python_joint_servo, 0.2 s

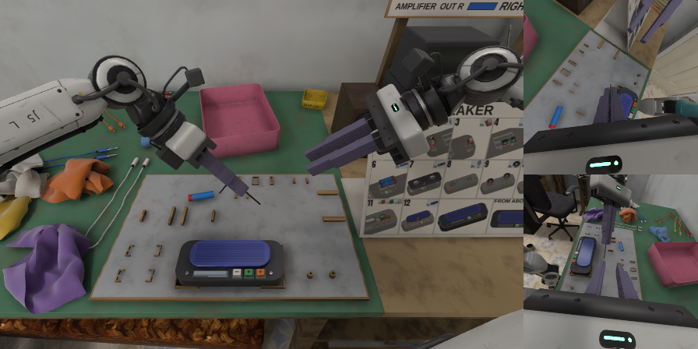R joints -34 97 30 117 -47 46 -57, 440 -232 213, 31 71 -63, 93 -37 4, 26. L joints 86 14 -85 75 -67 70 -13, 472 -95 158, -19 -55 -81, -89 -24 38, 2. Torso joints 372. Base. Head -19 45. Camera 146 -27 523, 67 -23 -71, -33 -94 0
right.servo_j([-0.592, 1.693, 0.528, 2.033, -0.822, 0.811, -0.998])
right.gripper.move(0.026)
left.servo_j([1.493, 0.250, -1.479, 1.307, -1.174, 1.217, -0.228])
left.gripper.move(0.002)
torso.move(0.372)
base.move(0.000, 0.000, 0.000)
head.move(-0.339, 0.786)

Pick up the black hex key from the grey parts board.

right.servo_j([-0.595, 1.697, 0.529, 2.031, -0.818, 0.812, -1.001])
left.servo_j([1.506, 0.274, -1.470, 1.388, -1.250, 1.274, -0.587])
left.gripper.move(0.000)
base.move(0.000, 0.000, -0.001)
